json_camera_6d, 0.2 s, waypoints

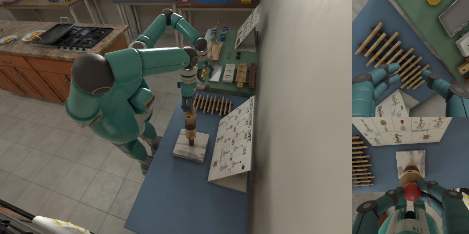R 62 -51 735, 10 63 77, -32 76 -57, 21, tips 0 -19 145, 12 19 146, -12 21 146. L 204 -264 1118, 25 66 71, 87 -47 12, 38, tips 0 28 146, 12 -27 147, -12 -27 147. Base. Camera 902, -10 -63 -77
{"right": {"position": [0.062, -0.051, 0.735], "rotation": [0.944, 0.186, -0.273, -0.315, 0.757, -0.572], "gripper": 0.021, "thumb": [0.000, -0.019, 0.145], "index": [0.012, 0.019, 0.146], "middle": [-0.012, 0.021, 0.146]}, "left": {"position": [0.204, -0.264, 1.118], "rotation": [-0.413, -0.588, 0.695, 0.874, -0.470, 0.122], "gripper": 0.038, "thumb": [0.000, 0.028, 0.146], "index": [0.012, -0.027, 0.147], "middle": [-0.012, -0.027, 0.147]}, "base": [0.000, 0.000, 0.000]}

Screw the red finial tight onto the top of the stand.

{"right": {"position": [0.063, -0.052, 0.735], "rotation": [0.947, 0.177, -0.267, -0.303, 0.763, -0.571], "gripper": 0.007, "thumb": [0.000, -0.006, 0.140], "index": [0.012, 0.009, 0.143], "middle": [-0.012, 0.011, 0.143]}, "left": {"position": [0.205, -0.264, 1.117], "rotation": [-0.413, -0.587, 0.696, 0.874, -0.470, 0.122], "gripper": 0.038, "thumb": [0.000, 0.028, 0.145], "index": [0.012, -0.027, 0.147], "middle": [-0.012, -0.027, 0.146]}, "base": [0.000, 0.000, 0.000]}
